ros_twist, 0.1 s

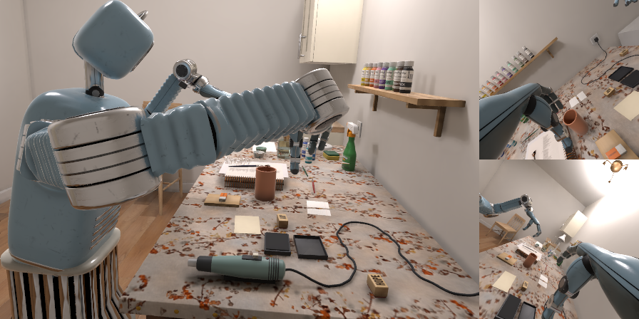R 541 -32 303, -2 35 -94, 10 93 35, 108, tips 16 23 126, 25 155 127, 6 190 117, -13 94 123, -33 111 124. L 352 459 261, 0 0 -100, -100 0 0, 74, tips 16 -40 128, 25 -130 127, 6 -131 127, -11 -131 122, -28 -134 106. Camera 474 -767 460, -7 97 -25, 100 8 4

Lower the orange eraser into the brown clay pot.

right_twist: {linear: {x: 0.000, y: 0.000, z: 0.000}, angular: {x: 0.00, y: 0.00, z: 0.00}}
right_gripper: {position: 0.108}
right_thumb: {thumb_x: 0.000, thumb_y: 0.000, thumb_z: 0.000}
right_index: {index_x: 0.000, index_y: 0.000, index_z: 0.000}
right_middle: {middle_x: 0.000, middle_y: 0.015, middle_z: -0.011}
right_ring: {ring_x: 0.004, ring_y: -0.018, ring_z: -0.007}
right_little: {little_x: 0.011, little_y: -0.015, little_z: -0.002}
left_twist: {linear: {x: -0.013, y: -0.046, z: -0.263}, angular: {x: 0.03, y: 0.00, z: 0.03}}
left_gripper: {position: 0.060}
left_thumb: {thumb_x: -0.002, thumb_y: -0.035, thumb_z: 0.003}
left_index: {index_x: 0.000, index_y: 0.000, index_z: 0.000}
left_middle: {middle_x: 0.000, middle_y: 0.000, middle_z: 0.000}
left_ring: {ring_x: 0.000, ring_y: 0.000, ring_z: 0.000}
left_little: {little_x: 0.000, little_y: 0.000, little_z: 0.000}
